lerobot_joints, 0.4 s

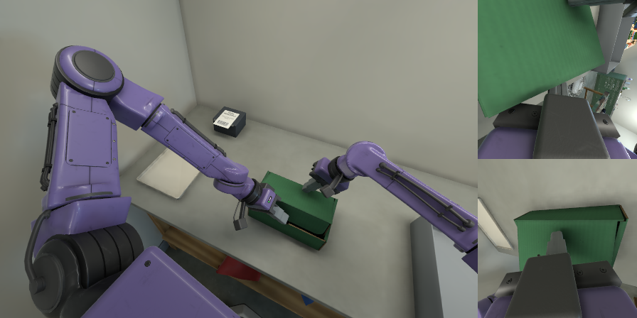R joints 86 14 85 74 -56 -74 70, 539 71 110, -4 43 -90, 9 -90 -43, 0. L joints 131 46 22 132 39 -2 -59, 405 90 104, 24 -69 -69, -10 -72 69, 0. Torso joints 749. Base. Head 34 49. Camera 112 44 663, 55 37 -75, 56 -83 0
{"right_j1.pos": 85.6, "right_j2.pos": 14.4, "right_j3.pos": 85.0, "right_j4.pos": 73.8, "right_j5.pos": -55.5, "right_j6.pos": -74.0, "right_j7.pos": 69.9, "right_grip.pos": 0, "left_j1.pos": 131.0, "left_j2.pos": 45.9, "left_j3.pos": 21.6, "left_j4.pos": 132.0, "left_j5.pos": 39.0, "left_j6.pos": -1.5, "left_j7.pos": -59.4, "left_grip.pos": 0, "t1.pos": 749.3, "forward.pos": 0.0, "left.pos": 0.0, "turn_left.pos": 0.0, "pan.pos": 34.2, "tilt.pos": 48.6}

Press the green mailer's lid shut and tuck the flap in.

{"right_j1.pos": 83.5, "right_j2.pos": 14.4, "right_j3.pos": 85.0, "right_j4.pos": 74.1, "right_j5.pos": -58.1, "right_j6.pos": -73.1, "right_j7.pos": 69.8, "right_grip.pos": 0, "left_j1.pos": 137.1, "left_j2.pos": 48.0, "left_j3.pos": 16.1, "left_j4.pos": 137.0, "left_j5.pos": 38.1, "left_j6.pos": -1.3, "left_j7.pos": -60.1, "left_grip.pos": 0, "t1.pos": 749.0, "forward.pos": 0.0, "left.pos": 0.0, "turn_left.pos": 0.0, "pan.pos": 34.1, "tilt.pos": 48.6}
